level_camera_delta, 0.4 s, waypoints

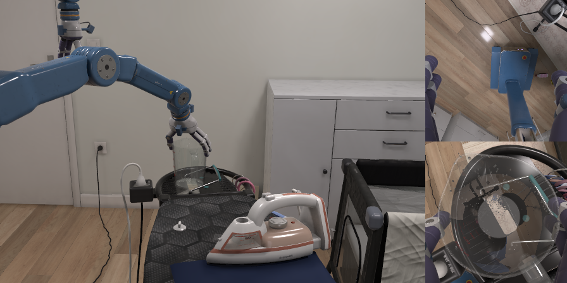R -77 497 1516, 13 88 46, 95 1 -30, 111, tips 0 -62 146, 12 67 147, -12 64 147. L -451 231 1555, 0 100 0, 68 0 -73, 126, tips 0 75 145, 12 -74 147, -12 -74 147. Camera 1472, 0 30 95, 100 -1 0

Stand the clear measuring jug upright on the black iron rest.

R500501500500500500515t500490501i500507500m500509500 L500500500500500500500
